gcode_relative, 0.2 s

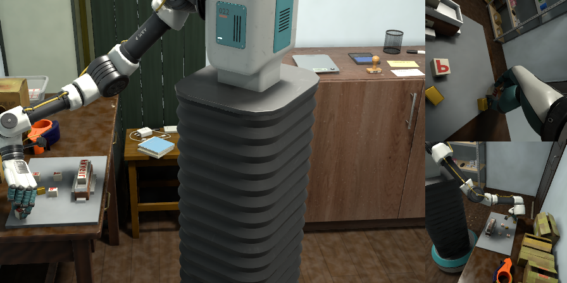R 441 -444 786, 34 -6 -94, 18 98 0, 21, tips 15 22 124, 15 72 125, 6 43 74, -10 40 66, -21 39 60. Base. Camera 1288 748 1712, -74 -49 -46, -56 83 1

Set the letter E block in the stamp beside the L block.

G91 G1 X0.0 Y0.0 Z0.0 A0.0 B0.0 C0.0 S16.7
M100 (thumb) -0.2 5.6 0.0
M100 (index) -0.3 -5.3 0.0
